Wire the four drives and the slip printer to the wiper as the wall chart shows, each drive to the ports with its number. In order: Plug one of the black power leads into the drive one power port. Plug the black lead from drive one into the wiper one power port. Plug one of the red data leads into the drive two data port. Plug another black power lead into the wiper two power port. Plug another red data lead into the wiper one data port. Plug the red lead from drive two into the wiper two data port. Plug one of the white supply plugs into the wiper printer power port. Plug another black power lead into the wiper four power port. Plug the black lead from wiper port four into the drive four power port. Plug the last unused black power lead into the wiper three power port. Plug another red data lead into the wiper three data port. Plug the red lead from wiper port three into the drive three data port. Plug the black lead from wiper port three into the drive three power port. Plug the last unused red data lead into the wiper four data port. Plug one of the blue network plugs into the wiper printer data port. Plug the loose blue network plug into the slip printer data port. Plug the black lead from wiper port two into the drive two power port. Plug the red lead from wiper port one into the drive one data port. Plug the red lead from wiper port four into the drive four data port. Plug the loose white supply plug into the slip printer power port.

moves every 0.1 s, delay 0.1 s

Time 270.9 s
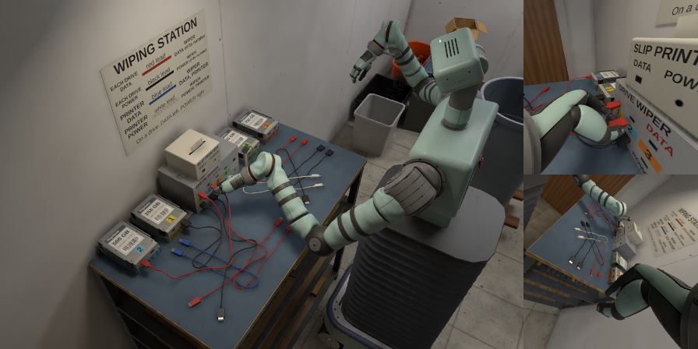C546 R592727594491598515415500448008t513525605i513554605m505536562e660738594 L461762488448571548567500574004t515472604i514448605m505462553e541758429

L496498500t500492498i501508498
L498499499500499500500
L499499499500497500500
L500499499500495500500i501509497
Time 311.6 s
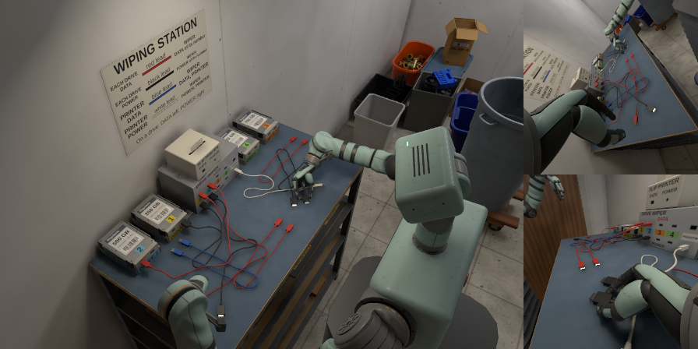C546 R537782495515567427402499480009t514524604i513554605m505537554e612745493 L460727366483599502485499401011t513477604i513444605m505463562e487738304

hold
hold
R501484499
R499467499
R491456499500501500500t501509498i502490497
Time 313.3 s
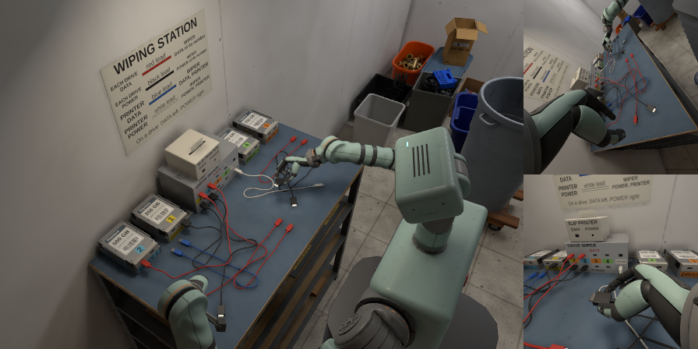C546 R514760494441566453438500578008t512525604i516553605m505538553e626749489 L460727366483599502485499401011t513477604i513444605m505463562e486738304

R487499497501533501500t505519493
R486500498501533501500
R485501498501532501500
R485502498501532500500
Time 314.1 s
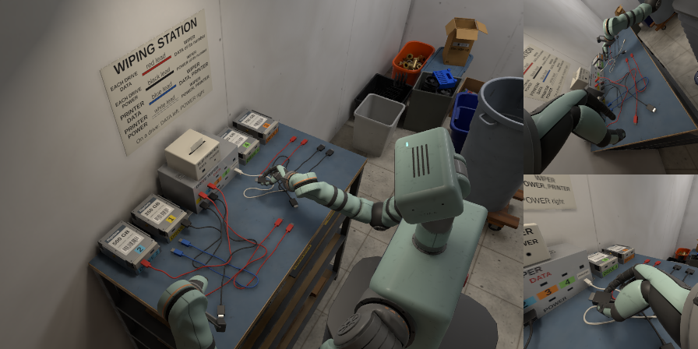C546 R499761496427565523529498596008t513525604i516553605m505538553e587769456 L460727366483599502485499401011t513477604i513444605m505463562e486738304

R469513508501524500500e450480481
R463519515500514500500e458475498
R461524521e466472510
R469523521500501500500e473474512
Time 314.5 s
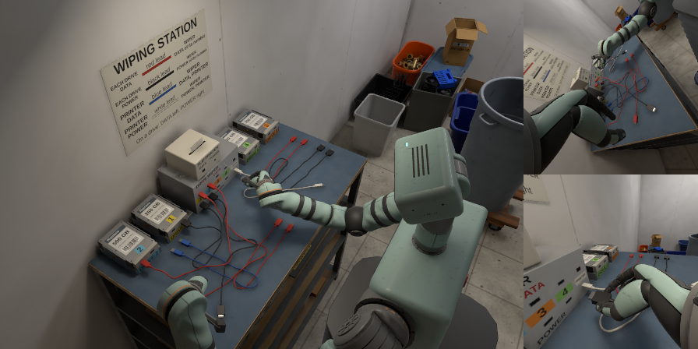C546 R481770503437565543555498584008t516525604i516553605m505538553e568758454 L460727366483599502485500401011t513477604i513444605m505463562e487738304

R478517516e479478509
R489509508
hold
Rt502516495i500484494
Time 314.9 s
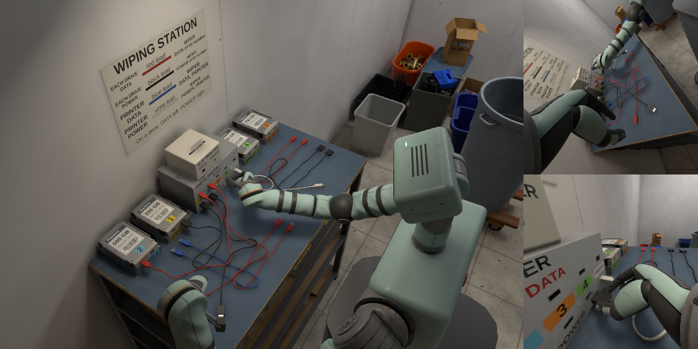C546 R475775507437564544555497583008t516525604i516553605m505538553e563753457 L460727366483599502485500401011t513477604i513444605m505463562e487738304

Rt502510497i499490496
Rt501508498i498492498
hold
R502499501
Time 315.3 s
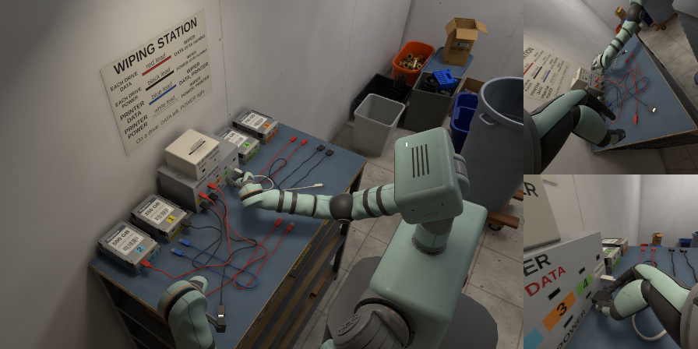C546 R475775507437564543555497584009t517524604i513554605m505538553e563753457 L460727366483599502485500401011t513477604i513444605m505463562e487738304

R502499501
hold
hold
R501498502502490495500t499507498
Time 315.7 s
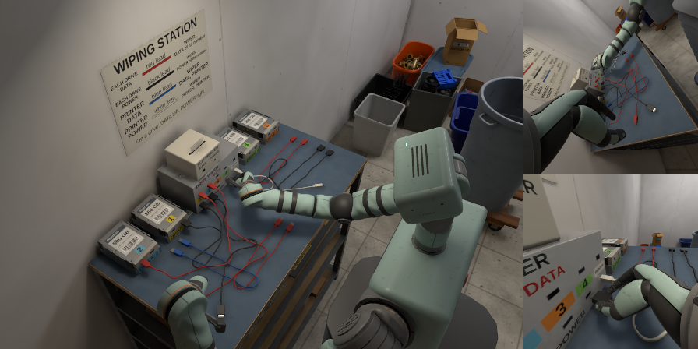C546 R475775507437565542553496585009t517524604i513554605m505538553e563753457 L460727366483599502485500401011t513477604i513444605m505463562e487738304

R500498503503482491500
R499499504502487494500t499509498i502490497
R498498504500494498500t499509498
R499498503t499508498i502491497
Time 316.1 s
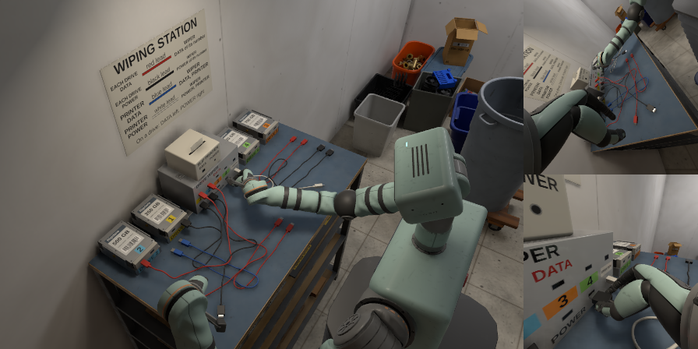C546 R474775509436569533538491592009t516524604i513554605m505538553e567753462 L460727366483599502485500401011t513477604i513444605m505463562e487738304

R501499502500502500500
R502499501500505501500
R501498500500506501500
R500498500500508500500
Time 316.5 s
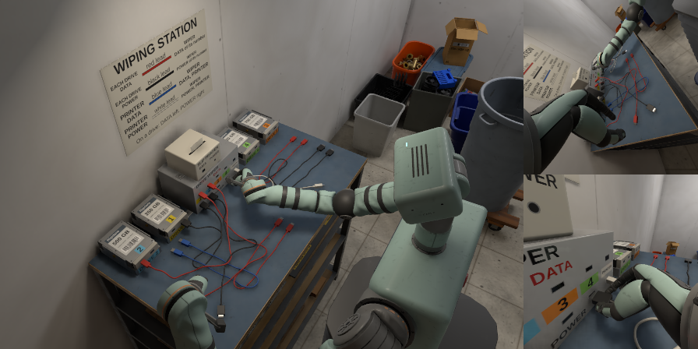C546 R474775509438569538545491589009t514524604i513553605m505538553e565752460 L460727366483599502485500401011t513477604i513444605m505463562e487738304

R500499500500509500500
R498499499500508500500t501510497i501491497
R497499498500507500500t502512496i501489496
Rt503514496i502486496
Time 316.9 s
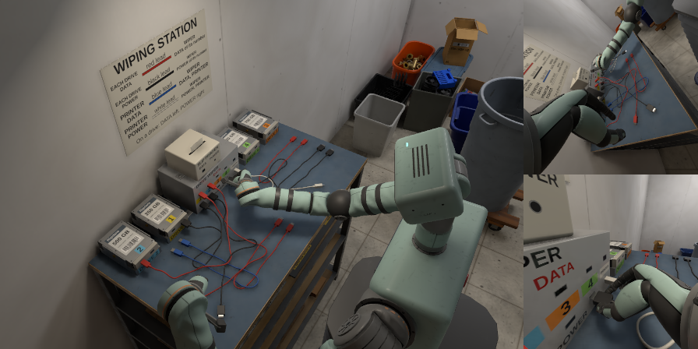C546 R473775509443569545554491583008t513525604i513554605m505538553e559748457 L460727366483599502485500401011t513477604i513444605m505463562e486738304

R499498500t503515495i502484494
Rt503517495i503482494
Rt503518494i503480492
hold
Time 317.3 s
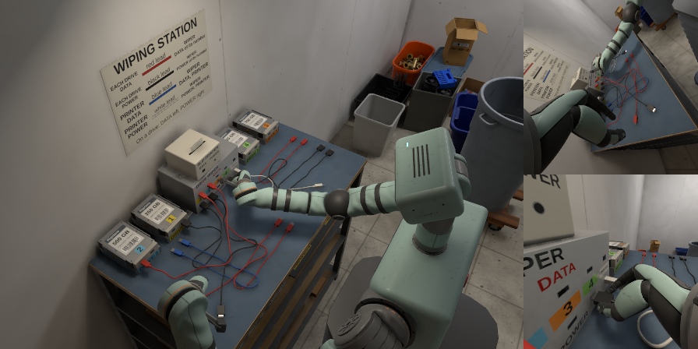C546 R473775509443569545555491583008t513525604i513554605m505538553e558748456 L460727366483599502485500401011t513477604i513444605m505463562e486738304

hold
Ri504480492
hold
hold
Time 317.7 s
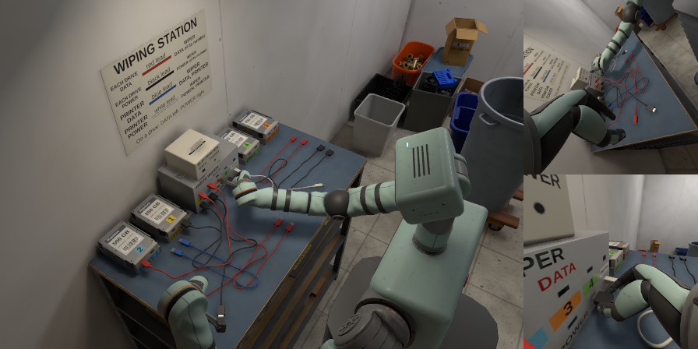C546 R473775509443569545555491583008t513525604i515554605m505538553e558748456 L460727366483599502485500401011t513477604i513444605m505463562e486738304

R500500500500499505500
R500500501500499512500
R499500501498502512500
R498500500496504507500
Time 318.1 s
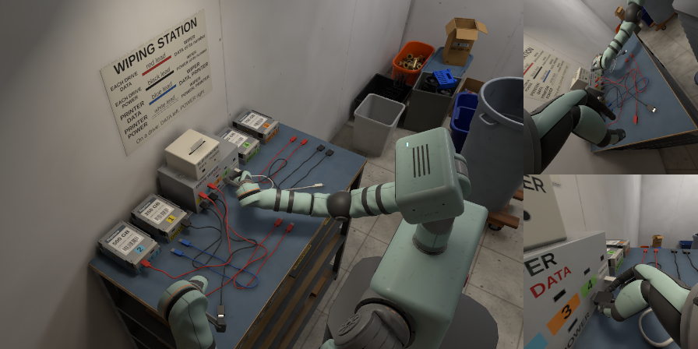C546 R473775509436562545556499583008t512525604i515554605m505538553e561750456 L460727366483599502485500401011t513477604i513444605m505463562e486738304

R497499500498502502500t505518494
R496499501503498498500
R496499501501499500500
R497499501496503503500
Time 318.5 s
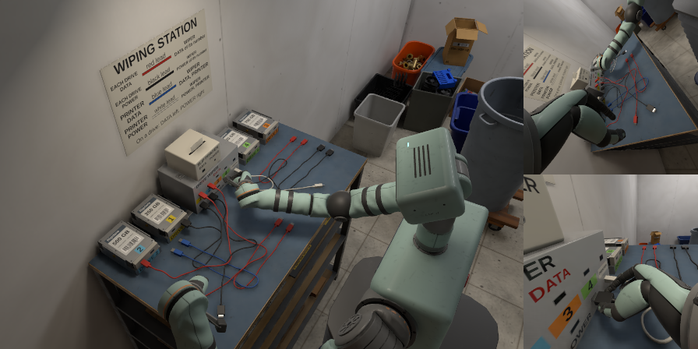C546 R473775509436562546558499582007t512526604i515554605m505538553e560749456 L460727366483599502485500401011t513477604i513444605m505463562e486738304

R497499501496503503500
Rt507518494
hold
hold
